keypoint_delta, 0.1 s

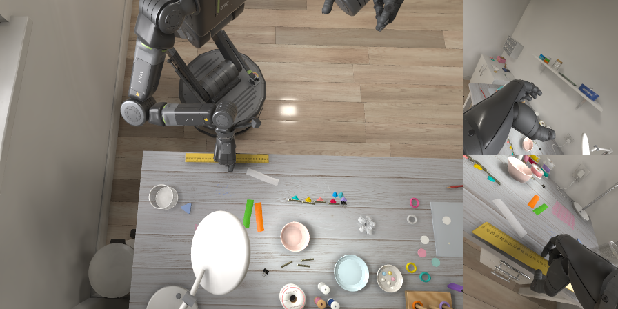R -2 1050 204, 1 100 0, -1 0 -100, 17, tips 17 24 107, 17 68 108, 6 44 66, -10 40 59, -21 40 53. L 217 431 343, -31 23 -92, -92 15 35, 81, tips 15 1 124, 21 -94 126, 4 -95 125, -12 -95 122, -28 -97 106. Camera 1056, 0 98 21, 100 0 0

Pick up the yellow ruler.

R501480500499501486499500516t500502499i501495498m500501499r500500500l500500500 L500500500519497493481503507t500488500i500511500m500512500r500512500l501508503
